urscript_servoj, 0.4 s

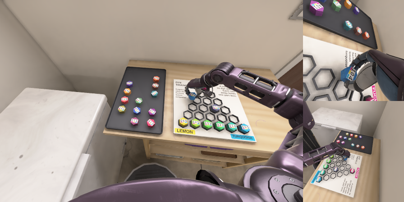R joints 64 67 -74 107 74 -58 -4, 478 -254 910, -5 -20 -98, 72 67 -17, 31, tips 12 17 104, 20 61 105, 5 61 105, -8 34 51, -18 33 46. Torso joints 675. Base. Camera 123 -8 1386, 57 -4 -82, -8 -100 0
servoj([1.1186, 1.1645, -1.2866, 1.8711, 1.2859, -1.0176, -0.0769])
rq_move(157)
set_thumb([0.012, 0.017, 0.104])
set_index([0.020, 0.061, 0.105])
set_middle([0.005, 0.061, 0.105])
set_ring([-0.008, 0.034, 0.051])
set_little([-0.018, 0.033, 0.046])
set_torso([0.675])
set_base([0.000, 0.000, 0.0000])

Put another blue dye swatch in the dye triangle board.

servoj([1.0567, 1.2442, -1.2304, 1.8401, 1.5157, -0.8375, -0.2367])
rq_move(205)
set_thumb([0.013, 0.031, 0.101])
set_index([0.019, 0.054, 0.103])
set_middle([0.005, 0.055, 0.103])
set_ring([-0.008, 0.034, 0.048])
set_little([-0.018, 0.034, 0.043])
set_base([0.000, 0.000, -0.0001])
